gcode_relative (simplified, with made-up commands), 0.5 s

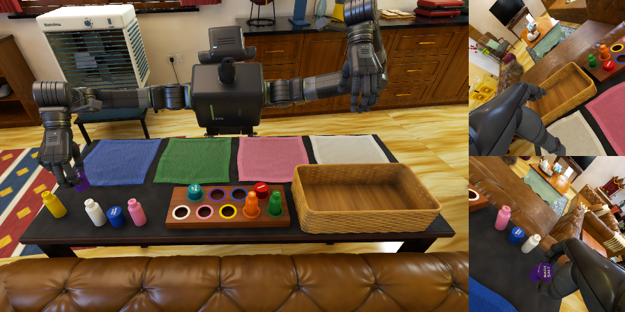R 588 -413 108, 0 0 -100, 99 13 0, 32, tips 15 22 124, 24 69 125, 6 70 125, -10 42 56, -22 42 51. L 457 340 259, 0 0 -100, -100 1 0, 96, tips 15 12 123, 21 -106 124, 4 -106 125, -13 -107 122, -28 -104 102. Base. Camera 1077 21 572, -77 0 -64, 1 100 -2

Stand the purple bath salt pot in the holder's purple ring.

T1 G91 G1 X1.8 Y93.3 Z14.9 A0.0 B0.0 C-1.0 S17.7
T2 G91 G1 X0.3 Y0.2 Z-0.2
